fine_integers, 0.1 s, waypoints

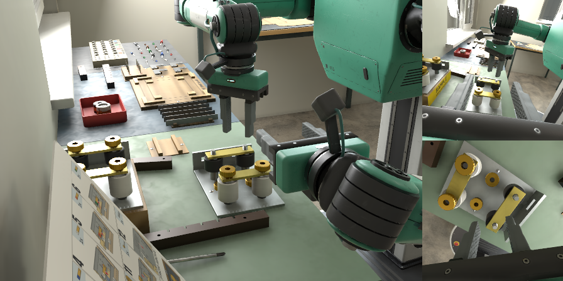R 519 162 124, 0 1 -100, 60 -80 -1, 40. L 569 437 230, -10 -99 -5, -100 10 1, 58. Base. Camera 879 964 504, -32 -85 -42, -93 37 -3
51868,16225,12399,-29767,-9859,7,4015,56912,43705,23003,11785,-12888,11056,5845,0,0,0

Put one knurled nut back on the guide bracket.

50570,18555,12439,-24926,-19035,-87,4015,56872,43674,23064,11770,-12879,11084,5845,25,12,3
